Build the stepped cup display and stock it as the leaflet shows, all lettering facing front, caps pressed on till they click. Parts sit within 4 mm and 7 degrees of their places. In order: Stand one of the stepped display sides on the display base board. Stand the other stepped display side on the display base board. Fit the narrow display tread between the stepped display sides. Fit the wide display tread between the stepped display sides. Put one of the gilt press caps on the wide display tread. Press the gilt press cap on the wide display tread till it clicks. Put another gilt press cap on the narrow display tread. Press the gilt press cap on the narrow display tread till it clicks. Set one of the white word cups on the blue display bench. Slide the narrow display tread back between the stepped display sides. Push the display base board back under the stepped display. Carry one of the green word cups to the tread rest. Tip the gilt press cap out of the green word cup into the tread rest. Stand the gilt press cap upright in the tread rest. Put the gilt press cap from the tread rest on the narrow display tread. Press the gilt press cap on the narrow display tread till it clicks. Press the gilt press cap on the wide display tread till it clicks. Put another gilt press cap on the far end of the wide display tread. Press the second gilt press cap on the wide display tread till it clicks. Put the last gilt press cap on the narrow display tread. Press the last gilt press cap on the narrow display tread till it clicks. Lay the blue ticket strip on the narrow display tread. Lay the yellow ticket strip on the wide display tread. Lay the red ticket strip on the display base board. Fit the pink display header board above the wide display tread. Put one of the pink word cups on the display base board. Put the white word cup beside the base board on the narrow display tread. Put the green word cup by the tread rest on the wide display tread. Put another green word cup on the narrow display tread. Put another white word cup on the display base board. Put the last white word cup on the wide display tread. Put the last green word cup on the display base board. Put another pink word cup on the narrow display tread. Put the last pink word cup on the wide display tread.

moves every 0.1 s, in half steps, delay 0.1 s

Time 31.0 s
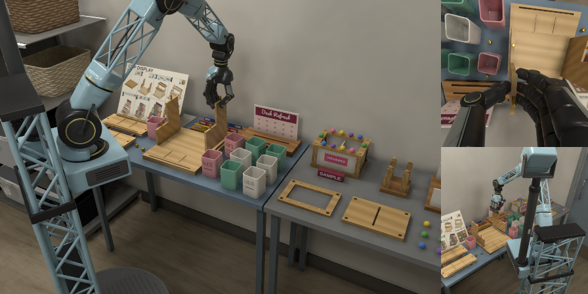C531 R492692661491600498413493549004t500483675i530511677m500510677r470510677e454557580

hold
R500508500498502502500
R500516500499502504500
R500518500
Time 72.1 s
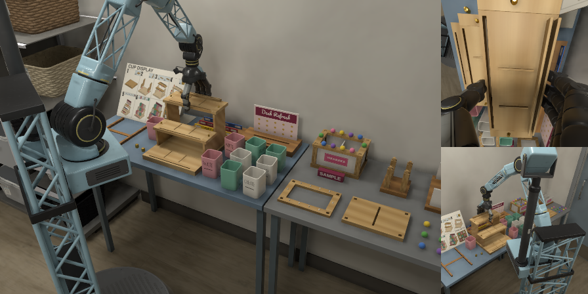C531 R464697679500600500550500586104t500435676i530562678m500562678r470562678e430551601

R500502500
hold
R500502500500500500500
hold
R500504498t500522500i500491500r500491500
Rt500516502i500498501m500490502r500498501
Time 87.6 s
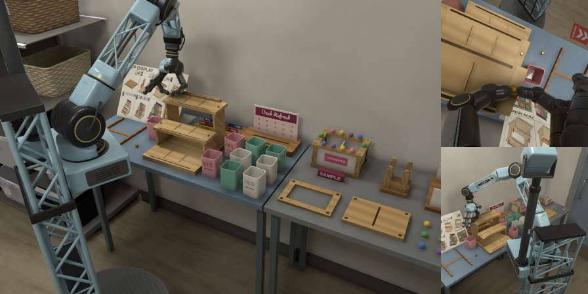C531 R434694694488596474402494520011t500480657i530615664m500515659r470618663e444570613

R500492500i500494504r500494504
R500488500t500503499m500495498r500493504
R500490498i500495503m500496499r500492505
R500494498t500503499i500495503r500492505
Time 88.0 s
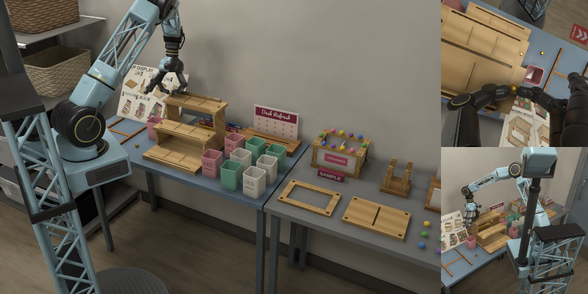C531 R434693694488596474402493520010t500480657i530609669m500513659r470609669e444569612

Rm500498500r500496502
R500498500i500499500m500499500r500501500
Ri500503498r500504498
Rm500498500r500504498
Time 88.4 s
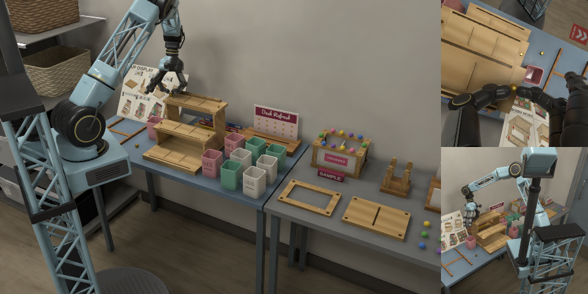C531 R434692694488596474402493520008t500481657i530605671m500513660r470606670e443568612

Ri500504498m500498499r500502498
R500504498
R500508498t500502500r500502499
R500510498
R500512500
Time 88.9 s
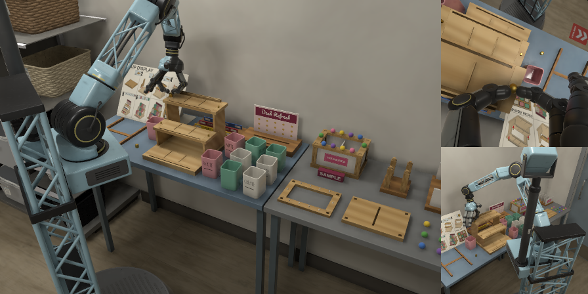C531 R434692694488596474402494520008t500482657i530610668m500513659r470609668e443569612

hold
R500512498
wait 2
Rt500500501m500498500
Rt500500501m500499500
Rt500499500m500501500
hold
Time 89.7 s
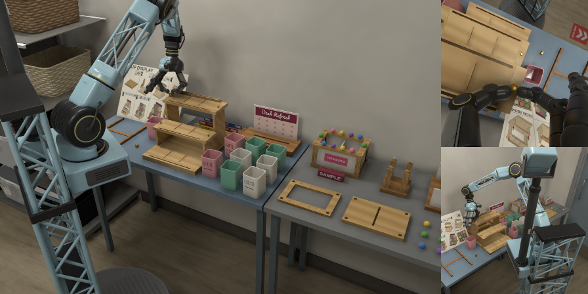C531 R434693694488596474402494520008t500482656i530610668m500514659r470611668e443569613

Rt500498500m500501500
Rt500498501m500501501
Rt500495501m500504501
Rt500495501
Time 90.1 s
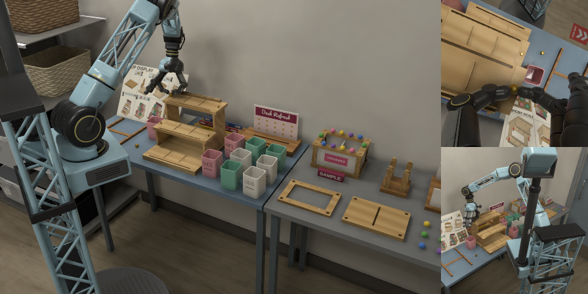C531 R434694694488596474402494520012t500480656i530610668m500516659r470611668e444569613

R500500500m500503500
Rt500498500i500502499m500502500r500502499
Rt500500501i500508494m500502500r500508494
Ri500511492r500510492
R500496500t500500501i500510492m500502501r500509493
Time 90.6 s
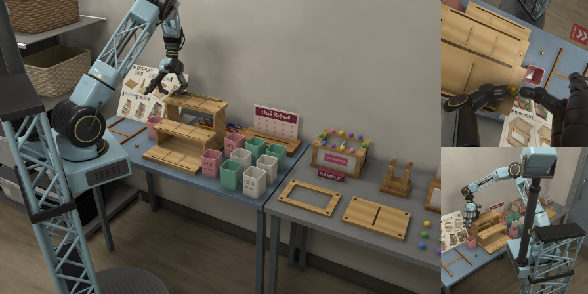C531 R434694694488596474402493520020t500476657i530613667m500520659r470613666e444569613

R500490500i500507494r500507494
R500484500i500503497r500504496
R500482498i500505496r500503498
R500486498
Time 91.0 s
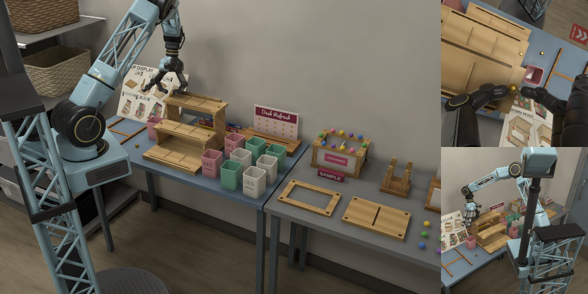C531 R434692694488596474402493520022t500476657i530620661m500521660r470622659e443568612

hold
Ri500501499
hold
hold
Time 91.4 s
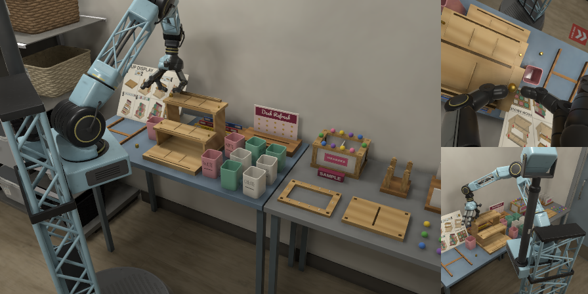C531 R434691694488596474402493520022t500476657i530625657m500521660r470624657e443568612

Rt500503500m500496500
R502498500t500505500m500495500
Rm500495500
R500500500t500504501m500495500
R500502500t500503500m500495500
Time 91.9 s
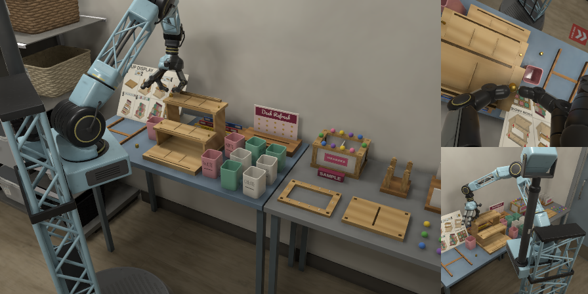C531 R434690694488596474402493520013t500480657i530625657m500517660r470624657e443568612

R500506500t500503500m500495500
R500510500t500504500m500495500
R500512500t500504500m500495500
R500514498t500504500m500495500
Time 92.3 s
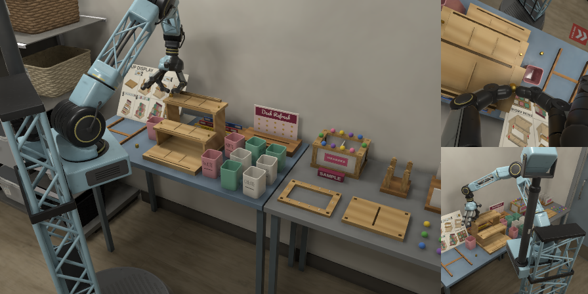C531 R434692694488596474402493520003t500484657i530625657m500511660r470624657e443568612

R500518498t500503501
R500520498t500503501
Rt500503501
Rt500503501
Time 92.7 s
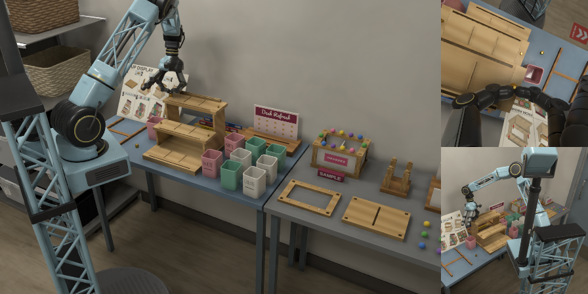C531 R434692695488596475402494520000t500487656i530625657m500509659r470624657e443568612

hold
hold
R499498496t500496502m500505502
R497478494t500491502m500510502
R491454493502504500500t500489502m500513501
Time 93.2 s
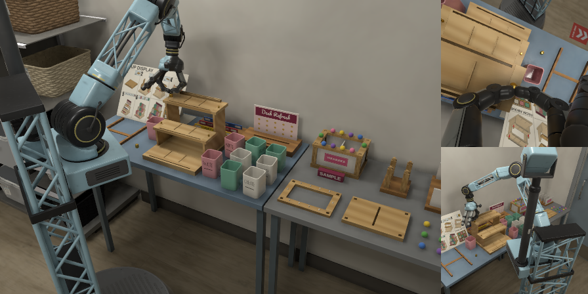C531 R434692694488596474402494520000t500487657i530625657m500510660r470624657e443568612

R480440489506508499500t500488501m500512500
R456462476510512499500t500488501m500511500e480454458
R431494465510512499500
R416528459510514499500
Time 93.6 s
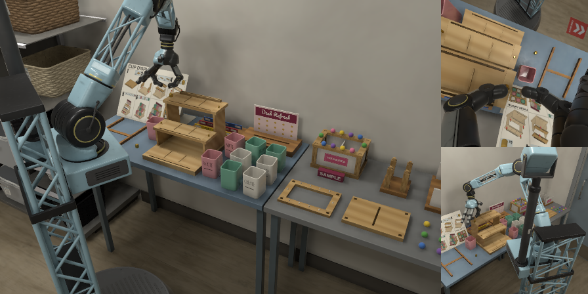C531 R428683691488597480404493526027t500474659i530625657m500525660r470624657e440561606

R411548458512516496500t500498500
R415564457512516496500t500499499
R418570459514516496500
R422574460514516496500
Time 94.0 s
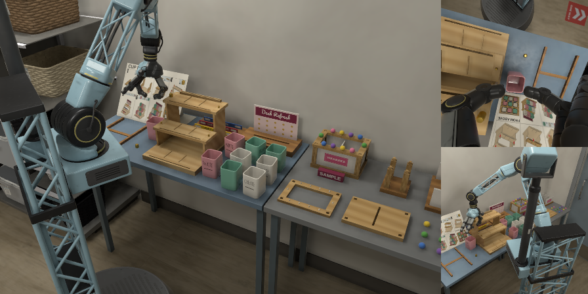C531 R410694682489599489407494536033t500471658i530625657m500527660r470624657e432553602

R424576462514516496500
R428582464512514496500
R435584467512514496500e457508542
R455574478510512497500e464512543
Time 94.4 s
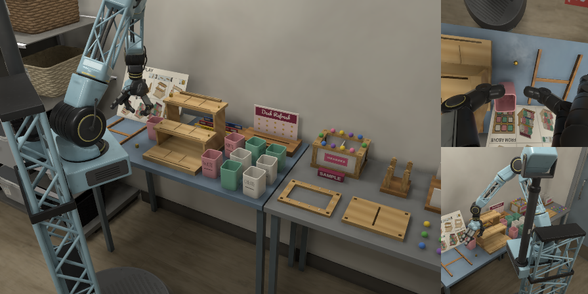C531 R394711675492600499412493547033t500470658i530625657m500527660r470624657e423552606

R476562487508508497500e469516541
R491566493e478528547
R497576496e484540557
R500580500e486546560
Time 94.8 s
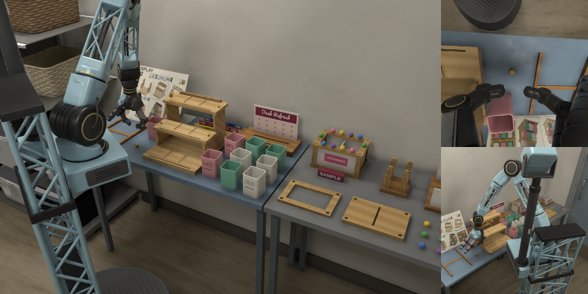C531 R390728672493600503414493551033t500470658i530625657m500527660r470624657e417559619

R500574500e484544557
R500558500e482536545
R500542500e482526533
R500526498e487516520
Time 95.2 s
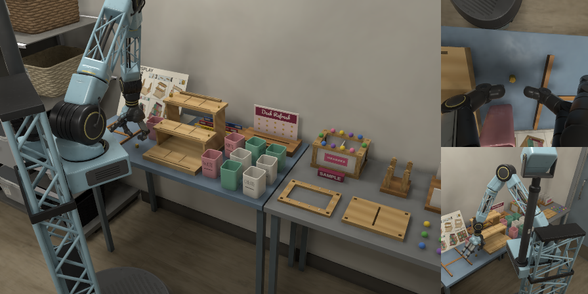C531 R390740673493600503414493551033t500470658i530625657m500527660r470624657e415565628

R500516498e491508511
Re495504505
hold
hold
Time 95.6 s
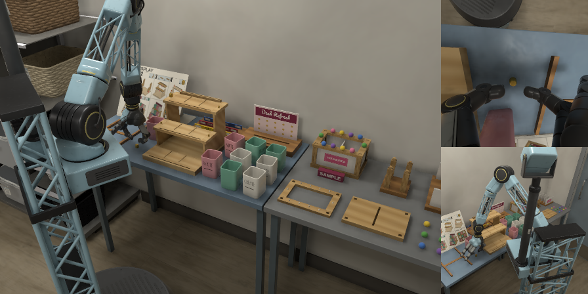C531 R390743673493600503414493551033t500470658i530625657m500527660r470624657e413568630

hold
R502516500500500498500t500502500m500498499
R502532502i500499501m500497499
R500540502t500504499i500496503m500494498r500495504
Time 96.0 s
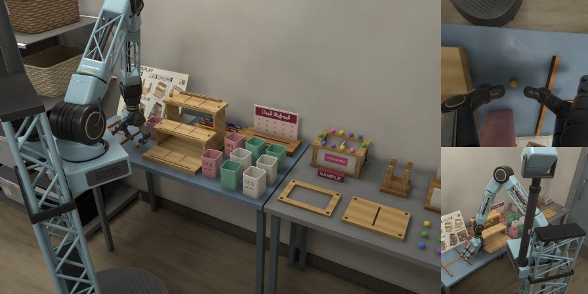C531 R390747673494600503414493551031t500472658i530625657m500526660r470624657e411570633

R502534502t500501500i500500499m500499500r500501500
R500528500t500503499i500498502m500496499r500498502
R500522500t500500501i500503498m500502501r500503498
R500514498
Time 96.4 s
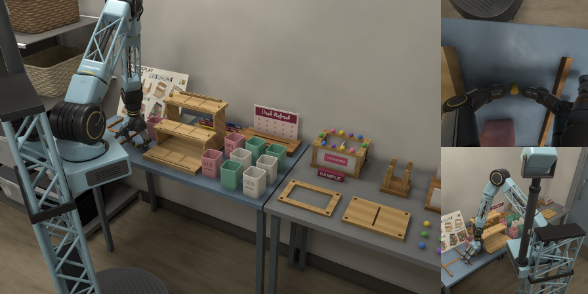C531 R390752673494600503414493551026t500474657i530624658m500523659r470623658e410574637

hold
Rt500498502
hold
R498504500t500499502m500498500
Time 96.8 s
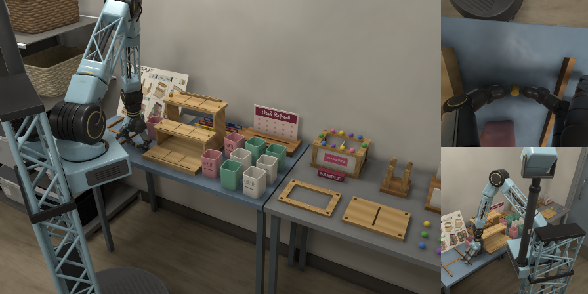C531 R390753673495600503414494551027t500474656i530624657m500525660r470625657e409575638

R498502500t500503502m500495500
R496498501
Rt500504501m500495500
Rt500503500m500495500
Rt500503500m500495500
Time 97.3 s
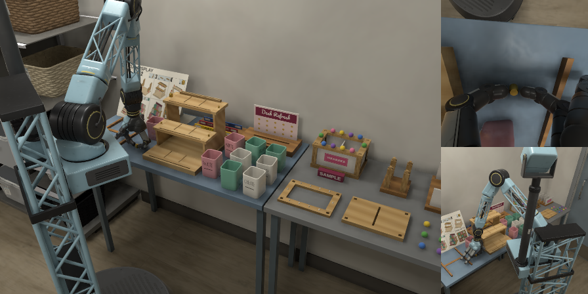C531 R390752673495600503414494551020t500477658i530624657m500520660r470625657e409574637

Rt500503500m500495500
Rt500499500m500499500
Rt500500499i500498501m500497498r500498502
R500498498i500495504r500494505
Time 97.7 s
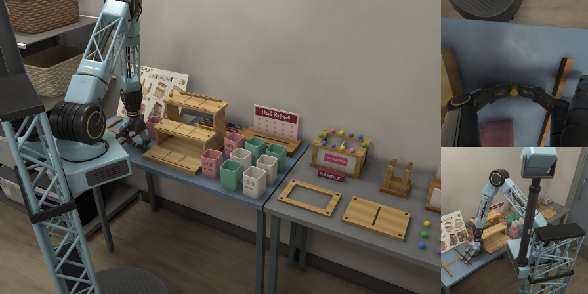C531 R390752673494600503414494551015t500478658i530624657m500517660r470625657e409574637

R500488498t500502499i500493506m500496498r500492507
R500476500i500496503r500493506
R500462500i500498501r500493505
R502450500r500496503
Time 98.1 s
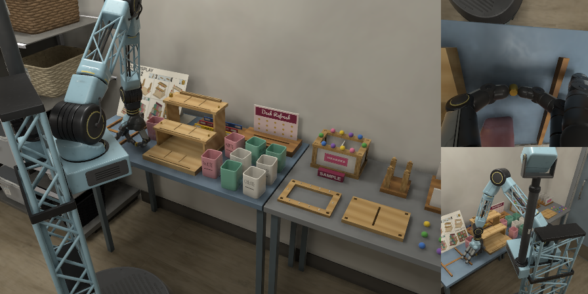C531 R389748673494600503414493551014t500478657i530613667m500516659r470616664e410571634

R504442501i500501499
R506436501t500503499r500496503
R518422501
R535406501r500497502
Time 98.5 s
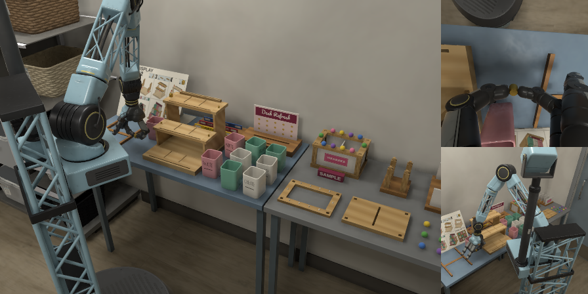C531 R390737673495600504414494551014t500478657i530609669m500516659r470612667e413565627

R555404500
R569410503
R579422503r500499500
R587432504
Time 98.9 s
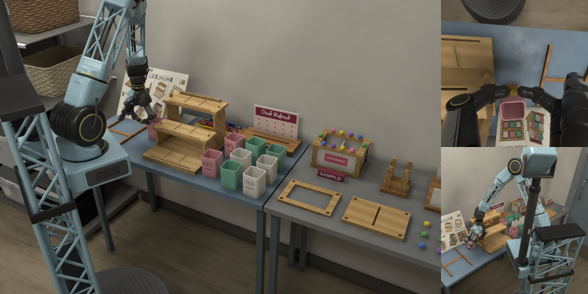C531 R402717673495600504414494550014t500479657i530609669m500516660r470610668e422554610

R589446504500500502500r500498501
R585464504r500496502
R561496502
R535524501
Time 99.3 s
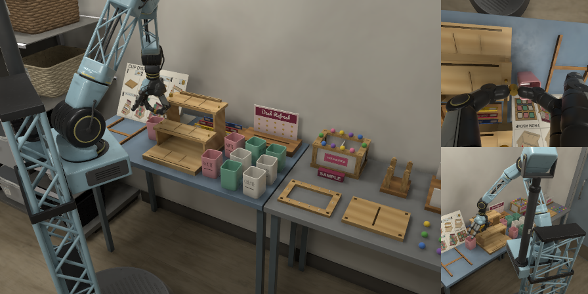C531 R421708674494600504414493550014t500479657i530609669m500516660r470606670e433551597

R514536500
R504532499
R500524498
R500516500
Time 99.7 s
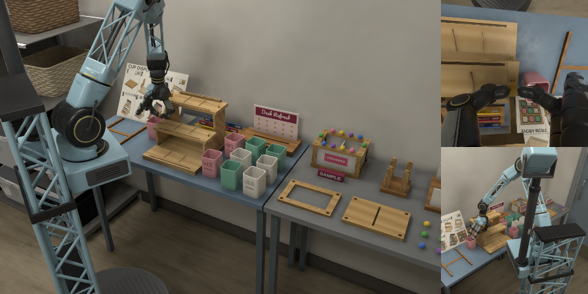C531 R422714674494600503414493550014t500479657i530609669m500516660r470605671e435554600

R500508500
R500504500
hold
hold
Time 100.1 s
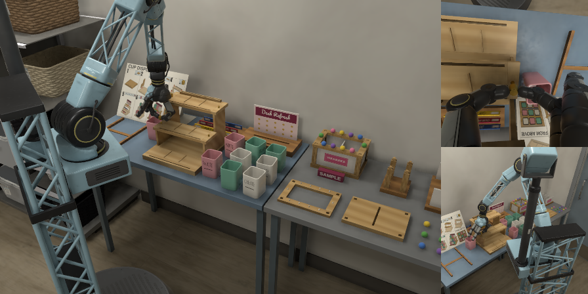C531 R422716674494600504414493550014t500479657i530609669m500516660r470605671e435555602

hold
R500510500
R500520500
R500520500
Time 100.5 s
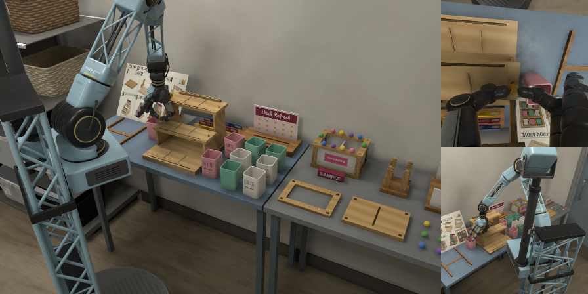C531 R422717674494600504414493551014t500479657i530609669m500516660r470605671e435556602

R502510500
R502508500
R500510500
R500508500
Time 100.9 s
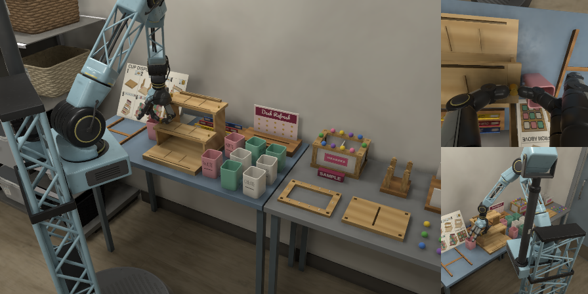C531 R423720674494600504414493551014t500479657i530609669m500516660r470605671e436558605

R500504498
hold
hold
hold
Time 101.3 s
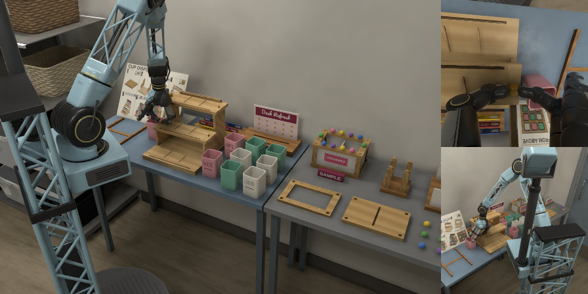C531 R423721674494600504414493550014t500479657i530609669m500516660r470605671e436558605

R498490500t500501500i500502498m500498500
R500482500t500500499i500501500m500499500e504494487
Rt500499500m500501500
Rt500499500
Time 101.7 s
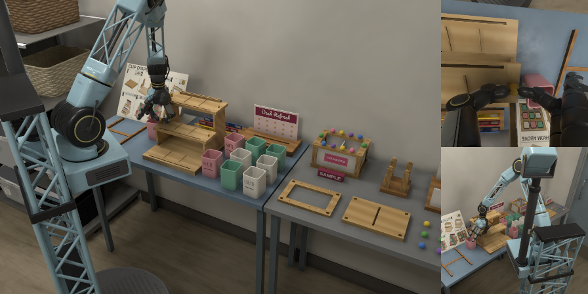C531 R422719674494600504414493550014t500478657i530608670m500516660r470605671e436557604

R500500500t500499500i500501500m500501499
Rt500499500i500498502m500501499
Rt500498500i500498501
Rt500499500i500499500
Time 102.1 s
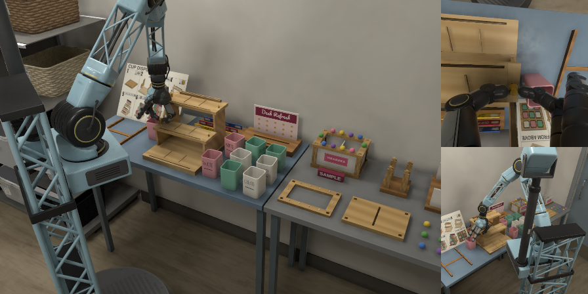C531 R422718674494600504414493550017t500477657i530608670m500518659r470605671e437557604

Ri500505497m500502500r500503498
Rt500501501i500511492r500511493
R500500500t500504501i500516487m500497501r500519486
R500504500t500506501r500516488
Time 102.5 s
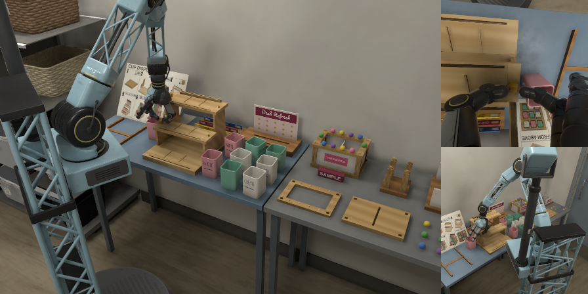C531 R423719674494600504414493550018t500477658i530617664m500519660r470615664e437557604

R500506500i500508493m500496500
R500508500t500505500m500495500
R500508500t500501499i500501500m500496498r500501500
R500512500i500497503m500494497r500497503
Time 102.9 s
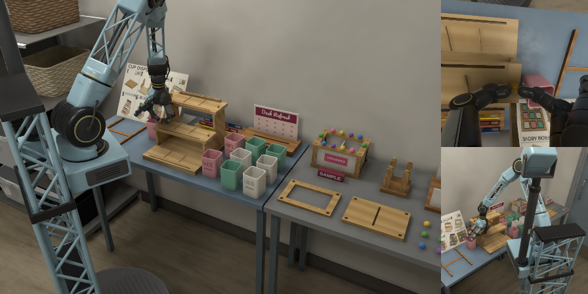C531 R422719674494600504414493551011t500482658i530625657m500516660r470624657e437558604

Ri500494505r500494505
R500510498m500496498r500494505
Ri500495504m500496499r500495504
hold
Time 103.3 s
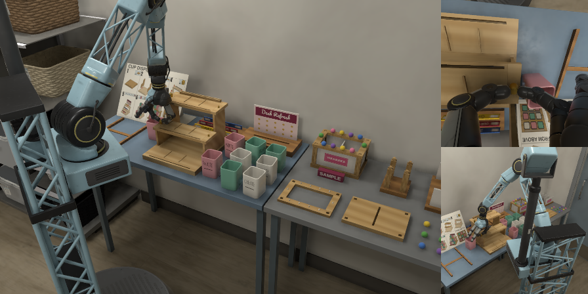C531 R422720674494600504414493551011t500481657i530619661m500515659r470619661e437558605

hold
R500512500i500498501r500498501
R500514500
R500514498
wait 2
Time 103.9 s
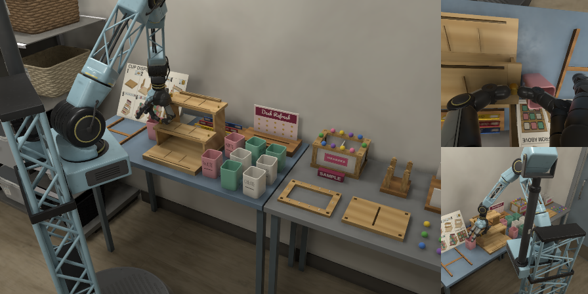C531 R422720674494600504414493551011t500481656i530616664m500515658r470616664e437558605

R500508500t500503500i500498502m500495499r500498502
R500504500i500496503m500494499r500496503
R500502498i500495504r500494504
R500498498i500492505r500492505
R500494500i500492505r500492505
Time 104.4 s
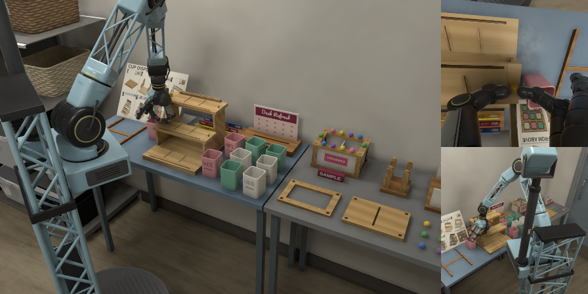C531 R422720674494600504414493551011t500481657i530612667m500515659r470611667e437558605

R500490500t500502500i500492505m500497499r500493504
R500490500i500493504r500494504
Rt500503499m500497499
Ri500498501r500498501
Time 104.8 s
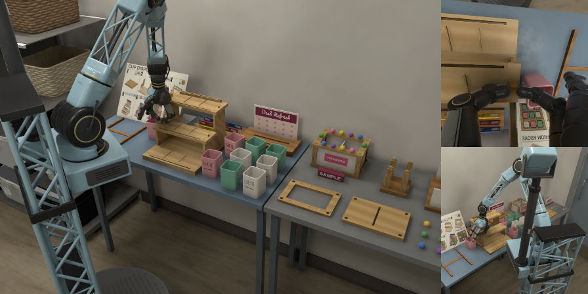C531 R422719674494600504414493550010t500480658i530603672m500514659r470603672e437557604

Ri500501499r500501500
Ri500503498r500503498
Ri500504498m500498500r500504498
R500494498t500502499
R500480498t500501500i500499501m500499500r500499500
R500470498t500500499i500497502m500501500r500498501
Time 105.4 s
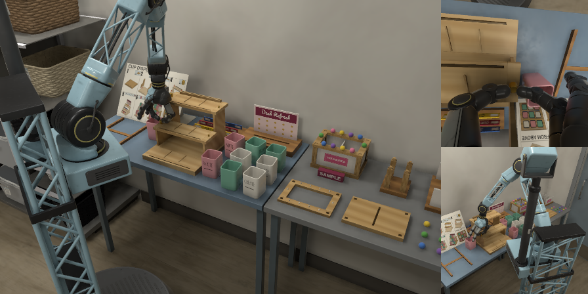C531 R422718674494600504414493550010t500480659i530605671m500514660r470606671e437557603

R500476498t500499500i500498501m500502500r500499501
Rt500496500i500510494m500506500r500510494
R500500502t500494500i500516489m500508500r500515490
Ri500516489m500507500r500514490
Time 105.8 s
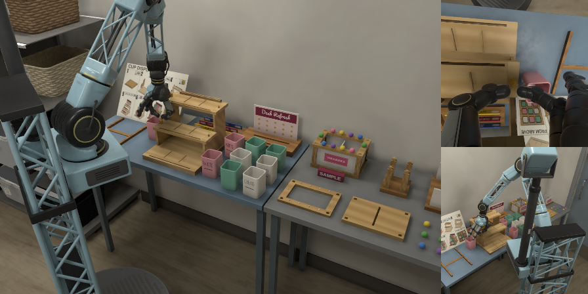C531 R422714674494600504414493551012t500480658i530605671m500515660r470606671e436555601

Ri500511491r500511491
Ri500507494r500507494
Rt500497503i500502498m500504503r500503498
Rt500483514i500493506m500517513r500493506
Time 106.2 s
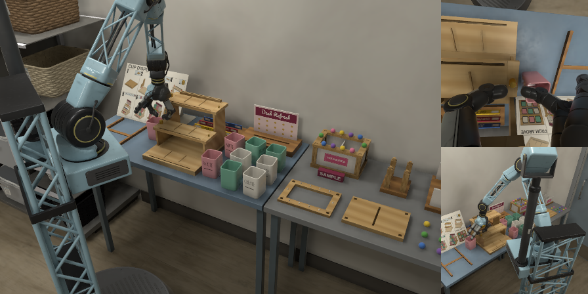C531 R422714674494600504414493550024t500475658i530622659m500522660r470622659e436555601

Rt500460521i500480514m500542520r500480514
Rt500447516i500472517m500555515r500476515
Rt500452506i500475513m500549505r500478512
Rt500467498i500485507r500484507
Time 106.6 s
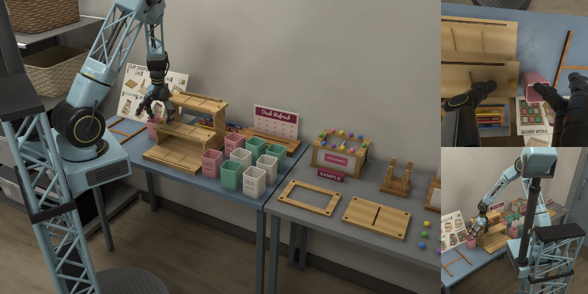C531 R422714674494600504414493550094t500442678i530605671m500560680r470606670e436555601

Rt500482496m500513497r500491504
Rt500491497
Rm500503499
R502488500t500501499i500495500m500497500r500495500
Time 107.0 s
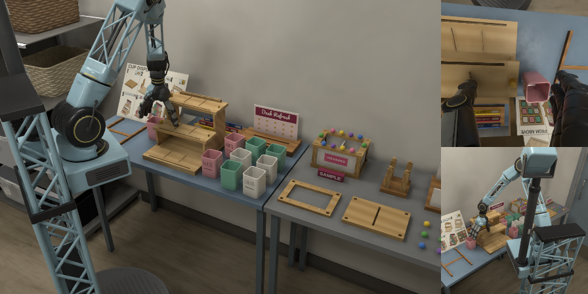C531 R422714674494600504414493550152t500409676i530591678m500589678r470591678e436555601

R502466500t500506500i500492500m500493500r500492500
R500444500t500509500i500490500m500489500r500489500
R500428498t500510500i500490500m500489500r500490500
R500424500t500510500i500490500m500490500r500490500
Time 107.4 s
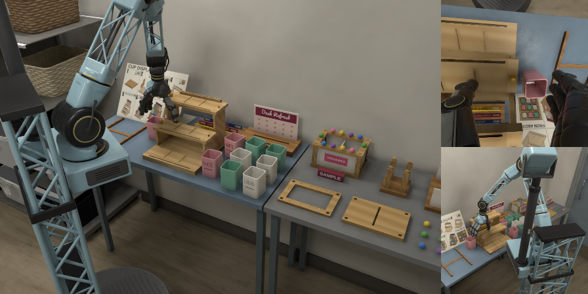C531 R423708674494600504414493550145t500414676i530582678m500582678r470583678e435552597

R502426500t500508500i500489500m500490500r500490500
R502434500498502500500t500507500i500489500m500489500r500489500
R504442499498504500500t500506499i500489500m500489500r500488500
R510448497498508500500t500507499i500489500m500488500r500488500
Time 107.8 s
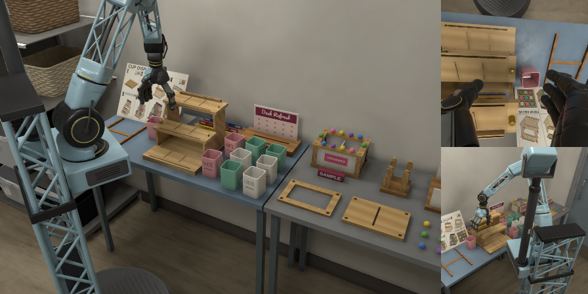C531 R423693674494600504414493551121t500424676i530569678m500569678r470570678e430545587

R518448496500514500500t500508499i500489500m500489500r500489500
R533452491500522500500t500509500i500488500m500488500r500489500
R556458484498528500500t500509500i500488500m500488500r500489500
R574468478498530500500t500510500i500488500m500488500r500488500
